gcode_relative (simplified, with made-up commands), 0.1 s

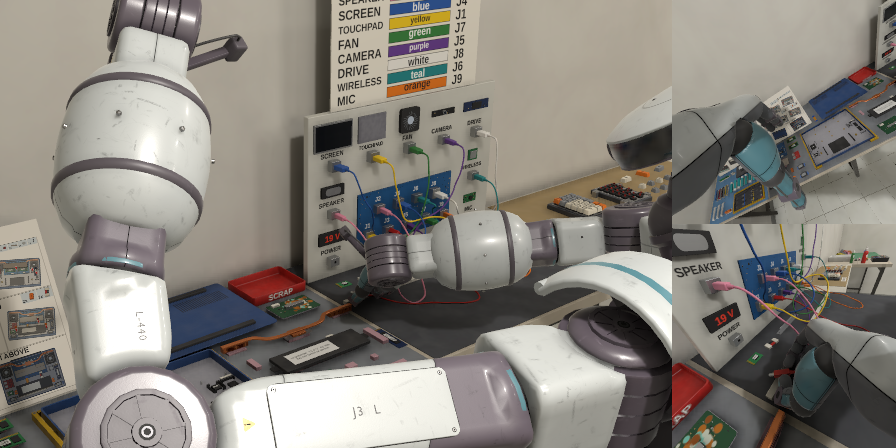R 942 -206 6, 57 9 -82, 19 -98 2, 5, tips 24 40 133, 26 76 135, 9 55 93. L 608 460 483, 0 0 -100, -100 0 0, 119, tips 21 14 152, 30 -130 154, 6 -130 154. Base. Camera -397 959 887, 72 -58 -38, -63 -78 1

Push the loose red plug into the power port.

T1 G91 G1 X0.4 Y0.3 Z0.4 A-0.2 B0.0 C1.5 S5.4
